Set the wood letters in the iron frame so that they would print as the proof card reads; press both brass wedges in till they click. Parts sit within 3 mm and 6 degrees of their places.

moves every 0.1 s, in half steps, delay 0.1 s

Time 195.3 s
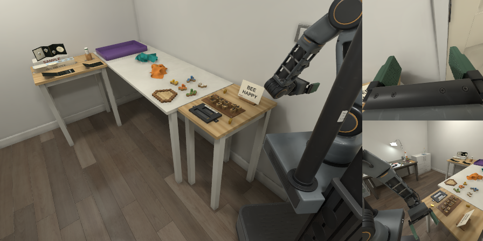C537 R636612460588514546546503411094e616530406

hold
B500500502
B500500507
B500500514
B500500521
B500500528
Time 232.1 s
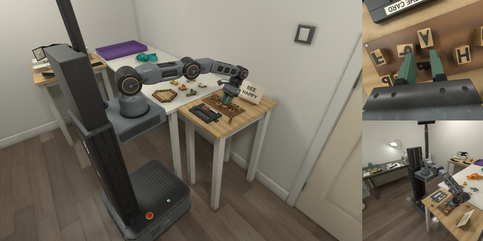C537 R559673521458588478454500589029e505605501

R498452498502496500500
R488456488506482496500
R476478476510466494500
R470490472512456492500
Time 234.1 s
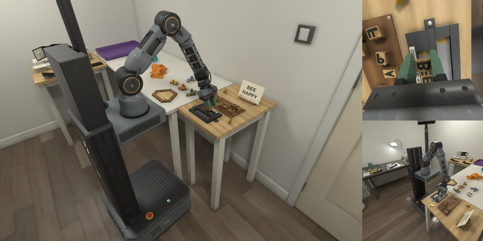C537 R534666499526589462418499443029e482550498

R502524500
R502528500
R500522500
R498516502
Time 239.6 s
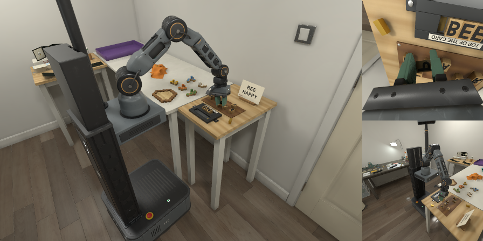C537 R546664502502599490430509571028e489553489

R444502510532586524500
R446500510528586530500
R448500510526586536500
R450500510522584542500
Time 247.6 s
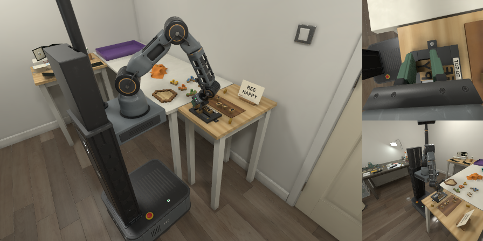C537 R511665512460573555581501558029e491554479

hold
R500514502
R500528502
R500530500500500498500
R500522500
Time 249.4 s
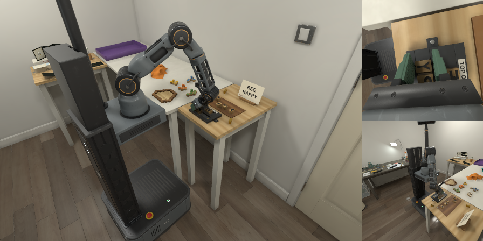C537 R511672512461574554582501558036e495559480

R502462502
R522448502500488488500
R554452504498468468500
R580470508494450452500
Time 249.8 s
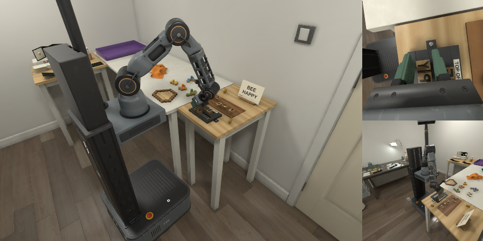C537 R514665513462577552578496563036e491553481

R588486508490440446500
R586500506488434446500
R586506504486430448500
R588512502482428452500
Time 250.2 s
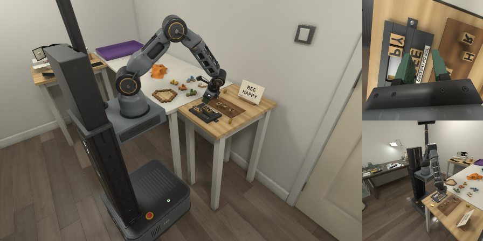C537 R532663514476592532537479590036e490554486

R592516502478426458500
R592520502476430464500
R588524502478438472500
R572522500482452480500
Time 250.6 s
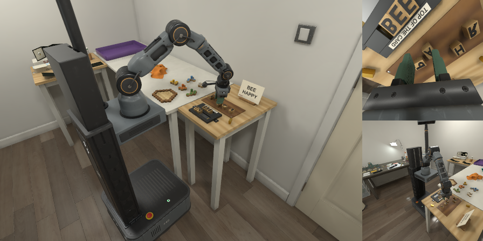C537 R552666514493599509482490598036e495562491

R550520500486468488500
R528514500492482494500
hold
hold
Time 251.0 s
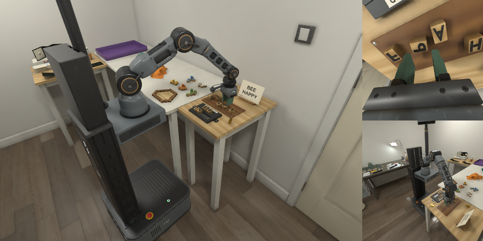C537 R561669515499600500460500592036e498568493

hold
R500500500
R500506500
R502516498500502500500
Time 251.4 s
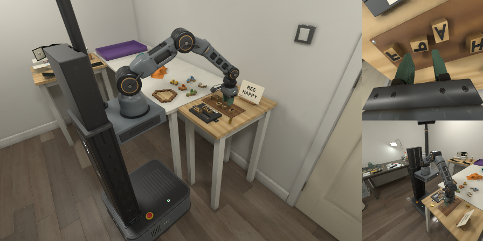C537 R561670514499600500461500592036e498568493

R502522498
R500522498
R500518500500500500464
R500512500
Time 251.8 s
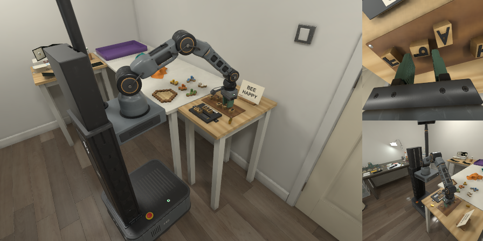C537 R561674514499600500461500592036e499571494

R500508500
hold
hold
hold
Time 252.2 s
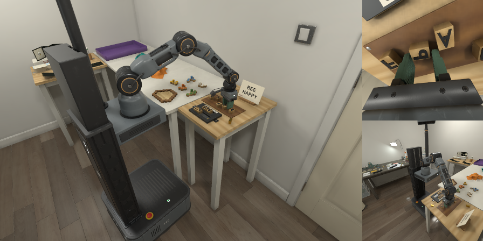C537 R561675514499600500461500592036e500572494

hold
hold
hold
R500476500
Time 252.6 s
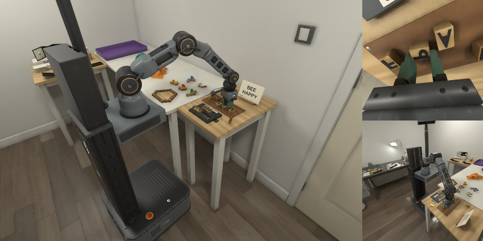C537 R561675514499600500461500592029e500571494

R494454498500504500500
R468452484500524500500
R440470470500548500500
R426484464500564500500
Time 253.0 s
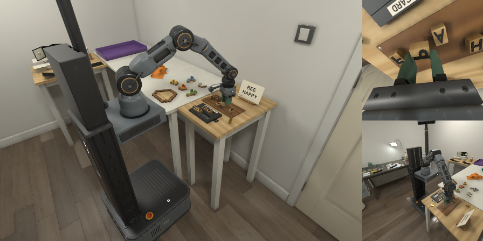C537 R555667511500600500478500598029e495561492

R426492466500572500500
R430496468500576502500
R434500470500580502500
R436502468500580500500
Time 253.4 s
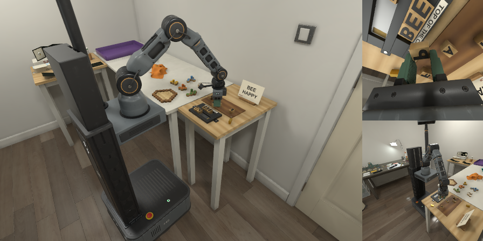C537 R540666504499600500532500595029e488552488

R436504468500578500500
R440506466500570502500
R446508468500558502500
R458508476498542500500
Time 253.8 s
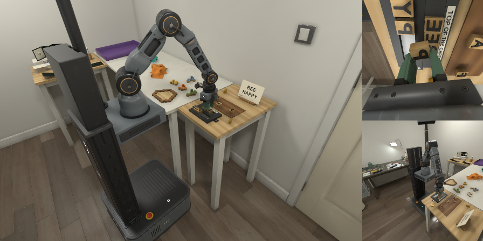C537 R527667497499600500574501567029e483546485

R472506484498526500500
R486504492
hold
R500500500500500500500
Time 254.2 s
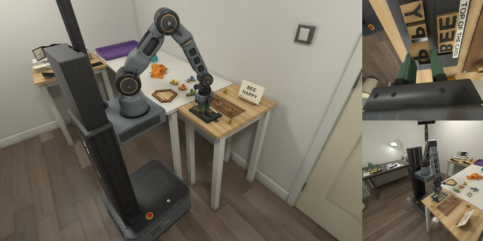C537 R523668495499600499581501558029e482545485

hold
R502502500
R502512498502500500500
R500524498
R500526498
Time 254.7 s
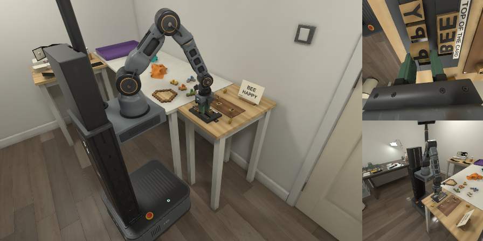C537 R523671495499600500582501558029e484547485

R500522500
R498516502
R498514504
R498510506
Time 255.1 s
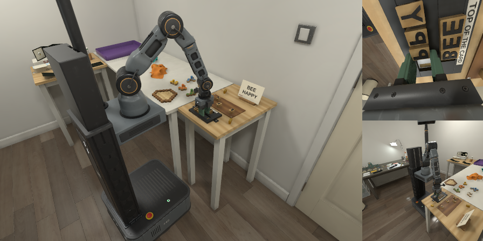C537 R523674495499600500581501558029e486549485

R496506506
R496502506
R496502508
hold
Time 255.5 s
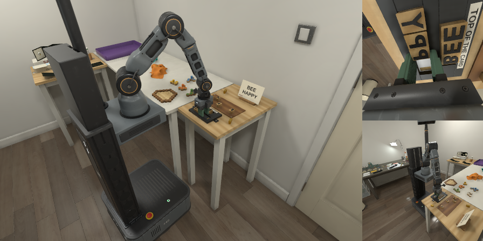C537 R522675496499600500581501558029e486550486

hold
hold
R500500502500502500510
R500500502500502500507
hold
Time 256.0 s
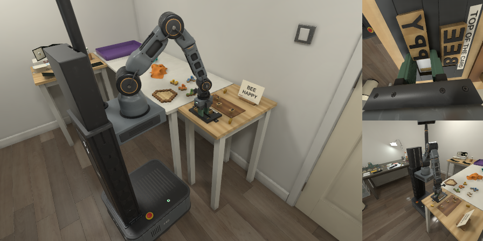C537 R522675497499600500582501557029e486550487

hold
R500500500
hold
R500488500500496500500
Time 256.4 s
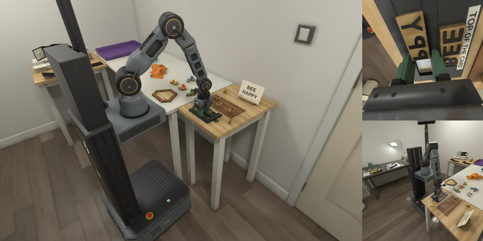C537 R522675497499600500582501557036e486550487

R502466502500492500500
R504456506494474498504
R510464512488442494500
R514478516482418494500
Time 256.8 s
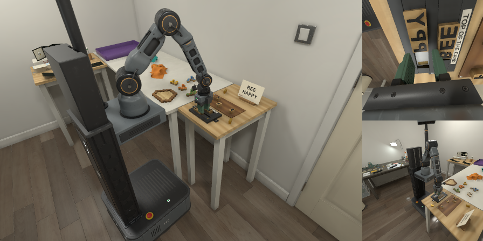C537 R523668498502600496568502574036e482546487

R518488516478410496500
R520492514474408500500
R522494512472410502500
R524496510472412504500
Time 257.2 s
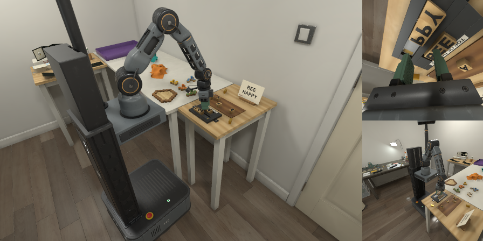C537 R527666501509598482508517598040e480546492

R524496510472412508500
R526494512468412512500
R528494512466414514500
R530496514466416516500
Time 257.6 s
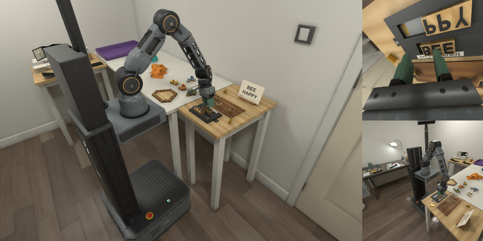C537 R533665503517594470447535577040e481549497

R532496516464416520500
R532496518462418522500
R534496522460420524500
R536498524458422528500
